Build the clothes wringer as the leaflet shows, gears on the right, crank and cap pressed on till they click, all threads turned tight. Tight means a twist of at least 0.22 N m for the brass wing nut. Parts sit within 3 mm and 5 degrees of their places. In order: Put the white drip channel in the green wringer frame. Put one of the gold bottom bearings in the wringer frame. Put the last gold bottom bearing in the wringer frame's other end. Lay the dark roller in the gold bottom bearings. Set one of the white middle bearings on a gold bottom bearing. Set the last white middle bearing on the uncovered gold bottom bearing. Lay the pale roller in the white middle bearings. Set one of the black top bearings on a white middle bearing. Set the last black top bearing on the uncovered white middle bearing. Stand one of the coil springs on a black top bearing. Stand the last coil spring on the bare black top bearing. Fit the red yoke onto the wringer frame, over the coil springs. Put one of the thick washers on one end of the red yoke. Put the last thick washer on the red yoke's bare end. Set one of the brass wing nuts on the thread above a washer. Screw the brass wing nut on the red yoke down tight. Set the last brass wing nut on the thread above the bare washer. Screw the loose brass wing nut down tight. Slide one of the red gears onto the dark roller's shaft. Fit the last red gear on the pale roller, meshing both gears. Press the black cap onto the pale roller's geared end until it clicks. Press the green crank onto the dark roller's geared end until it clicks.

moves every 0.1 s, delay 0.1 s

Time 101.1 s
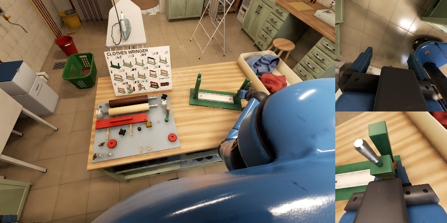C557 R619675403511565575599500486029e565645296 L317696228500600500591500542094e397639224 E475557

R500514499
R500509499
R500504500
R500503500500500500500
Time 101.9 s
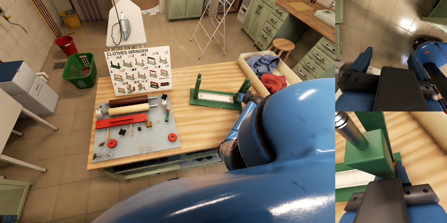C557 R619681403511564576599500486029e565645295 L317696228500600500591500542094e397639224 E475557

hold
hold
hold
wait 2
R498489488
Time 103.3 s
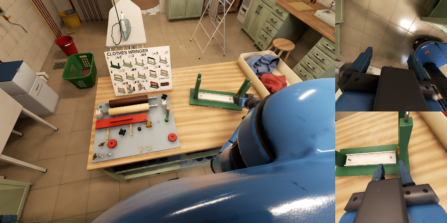C557 R606668385501565576600498500039e555651281 L317696228500600500591500542094e397639224 E475557

R450503490498481498500
R450503490498480499500
R450503490498480499500
R450504489498481499500
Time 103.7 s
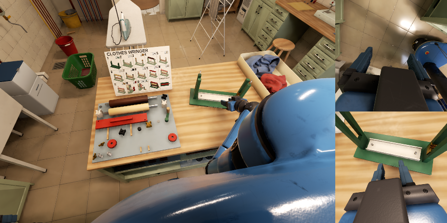C557 R584669380482568571596496529039e550652276 L317696228500600500591500542094e397639224 E475557

R450504489499481499500
R450503489499481499500
R451503489498481499500
R452503488498481499500
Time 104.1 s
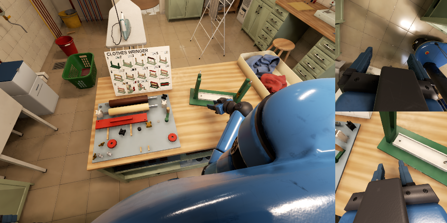C557 R562671375464570562583494555039e546652272 L317696228500600500591500542094e397639224 E475557

R452503488498481499500
R452503488498481498500
R452503488499481498500
R452503488498481499500
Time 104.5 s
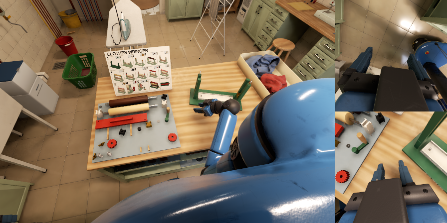C557 R540672370450573547564494576039e544653270 L317696228500600500591500542094e397639224 E475557

R453503488498481499500
R453503488498481499500
R453503487498481499500
R454503488499481499500
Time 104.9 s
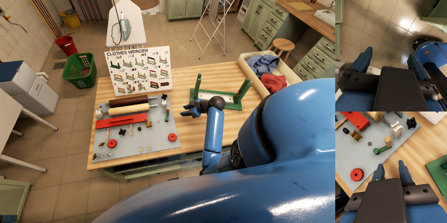C557 R519674364441575529539495592039e543652271 L317696228500600500591500542094e397639224 E475557

R454503488499481499500
R454502488498482498500
R454502488498482498500
R454503488498481499500
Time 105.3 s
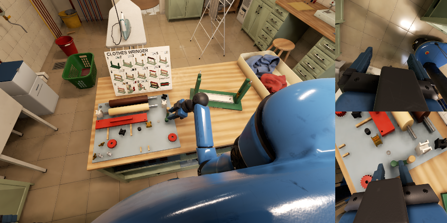C557 R498675359438578510512497599039e542652276 L317696228500600500591500542094e397639224 E475557

R455502488498481499500
R462502490498484499500
R470501492499488499500
R483500495499493500500
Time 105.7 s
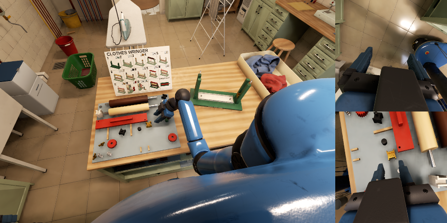C557 R479677353439579491484499599039e538651285 L317696228500600500591500542094e397639224 E475557

hold
hold
hold
hold
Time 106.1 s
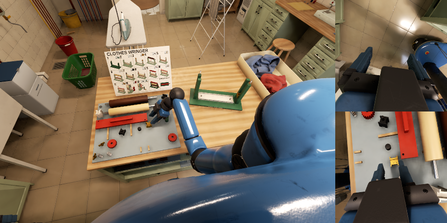C557 R475677352440579486478500598039e536650287 L317696228500600500591500542094e397639224 E475557

hold
R496516502501500500500
R492532503
R493532503
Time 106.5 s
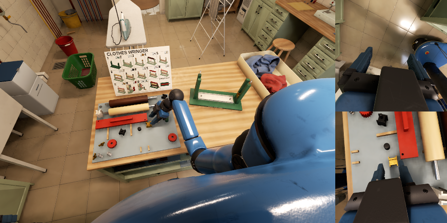C557 R474682353440579487478500598039e536650287 L317696228500600500591500542094e397639224 E475557

R496525502
R498520501
R500516500
R501509497
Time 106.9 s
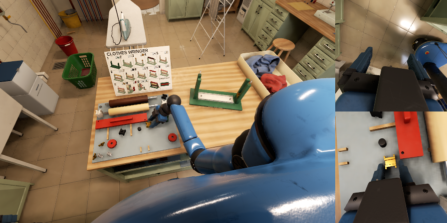C557 R472693353440579487478500598039e535650286 L317696228500600500591500542094e397639224 E475557

R501503496
R500500495
R499500495
R496500497
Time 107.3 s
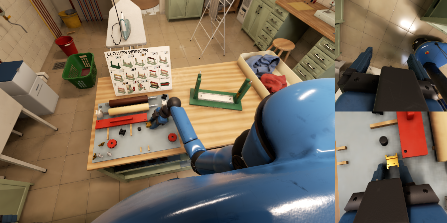C557 R472694352440579487478499598039e536650285 L317696228500600500591500542094e397639224 E475557

R493500498
R492499498
R492499498
hold
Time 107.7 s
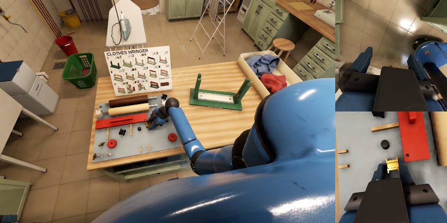C557 R469694350440579487478500598039e536651285 L317696228500600500591500542094e397639224 E475557

R499500500
hold
hold
R500500500500500500481
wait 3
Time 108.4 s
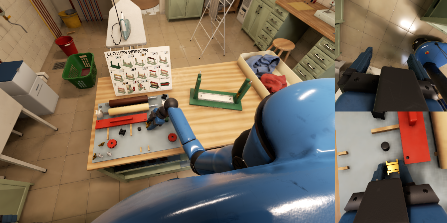C557 R468694350440579487478500598039e535650285 L317696228500600500591500542094e397639224 E475557

hold
hold
hold
hold
R502486501500501500500
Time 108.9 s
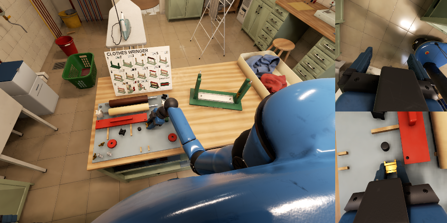C557 R468694350440579487478499598029e535650285 L317696228500600500591500542094e397639224 E475557

R505473503500503500500
R512467510500509500500
R519466517500515501500
R523466521500517501500
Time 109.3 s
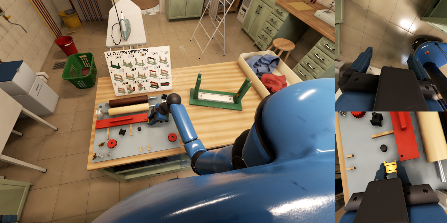C557 R472683354439579493488499599029e536651284 L317696228500600500591500542094e397639224 E475557

R524467521500518500500
R524467521500518500500
R524468521500518500500
R524467522500518500500
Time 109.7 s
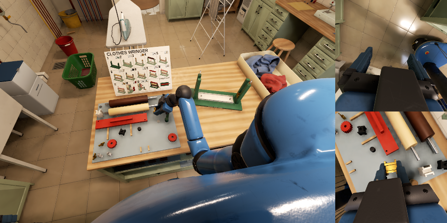C557 R483668363439579510516499599029e538651285 L317696228500600500591500542094e397639224 E475557

R525467522500518500500
R525468521500518500500
R525469521500517500500
R525471521500518500500
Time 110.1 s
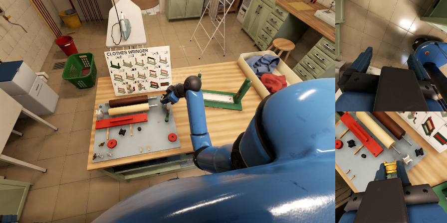C557 R494654373445579527543500590029e539650289 L317696228500600500591500542094e397639224 E475557

R525474520500518500500
R526478520500518500500
R526481521500518500500
R526485521500518500500
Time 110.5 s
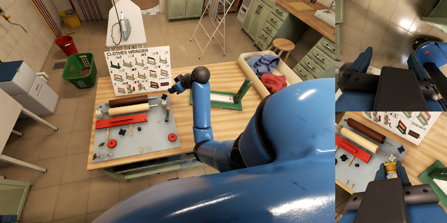C557 R505643382454579541566500575029e539648296 L317696228500600500591500542094e397639224 E475557

R527487520500518499500
R527490520500518499500
R526493520501518500500
R526496520501518500500
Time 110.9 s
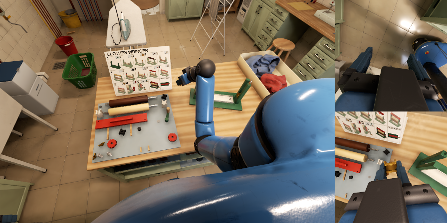C557 R517638392468579552584500554029e540645302 L317696228500600500591500542094e397639224 E475557

R527499519500518500500
R527499518500518500500
R527499519500518500500
R527499519500518499500
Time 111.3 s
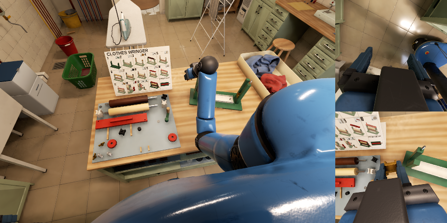C557 R529637401483579559596500528029e541644305 L317696228500600500591500542094e397639224 E475557

R527500518500519499500
R527499518501518500500
R526499517501517500500
R522499515500515500500
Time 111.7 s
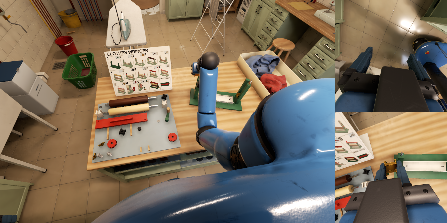C557 R541638409500579561600500500029e542642310 L317696228500600500591500542094e397639224 E475557

R518499511500512500500
R510499506500507500500
R503499501
hold
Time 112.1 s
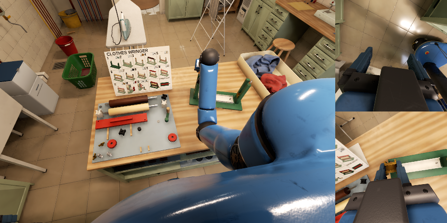C557 R547638413509579560599500485029e543639314 L317696228500600500591500542094e397639224 E475557

hold
hold
hold
R500512500
R500524499501500500500
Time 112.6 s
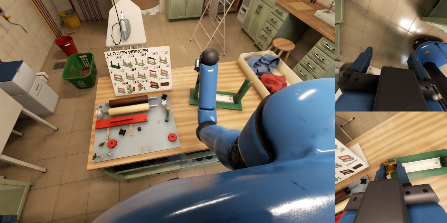C557 R547637413509579560599500485029e543639314 L317696228500600500591500542094e397639224 E475557

R500521499
R500513499
R499509499
R499507499
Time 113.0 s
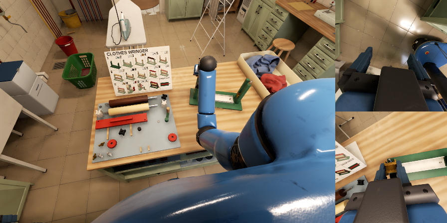C557 R547646413509579561599500485029e543642310 L317696228500600500591500542094e397639224 E475557

R500504500
hold
hold
hold
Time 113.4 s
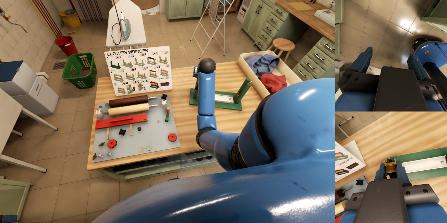C557 R547648413509579561599500485029e543642309 L317696228500600500591500542094e397639224 E475557

R500505500500500500509
R500511500
R500513500
R500512500
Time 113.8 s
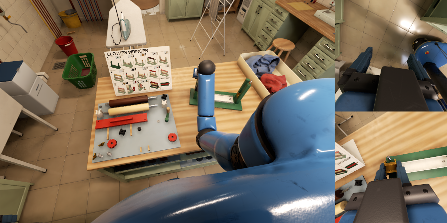C557 R547652413509579560599500485029e543643308 L317696228500600500591500542094e397639224 E475557

R500512500
R500512500
R500512500501500500500
R500511500503500499500
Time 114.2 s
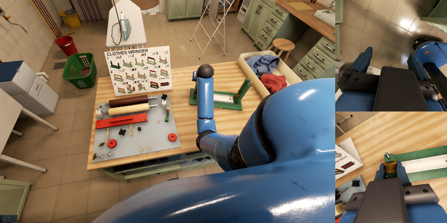C557 R547657413509579561599500485029e543644305 L317696228500600500591500542094e397639224 E475557

R500507501507500499500
R500503501512500498500
R500504501513500498500
R500510501511500498500
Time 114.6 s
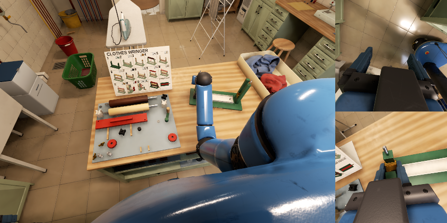C557 R547660413511570570599500485029e542647299 L317696228500600500591500542094e397639224 E475557

R500518501507500499500
R500525500
R500527500
R500526500
